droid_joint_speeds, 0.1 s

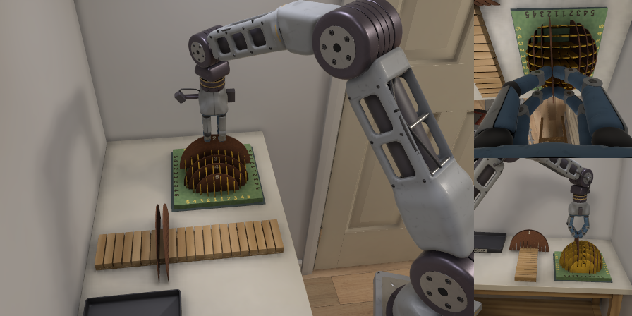R joints 33 35 82 -1 61 38, 831 -352 163, 1 -4 -100, 34 -94 4, 0, tips 18 -7 145, 18 6 145, -18 6 145, -18 -7 146. Torso joints 352. Base. Camera 566 536 854, 17 -75 -64, -97 -23 0

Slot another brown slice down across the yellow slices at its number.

[0.00, 0.07, 0.09, 0.00, -0.16, 0.01, 1.00, 0.000, 0.000, 0.000, 0.000, 0.000, 0.000, 0.000, 0.000, 0.000, 0.000, 0.000, 0.000, 0.000, 0.000, 0.000, 0.00]
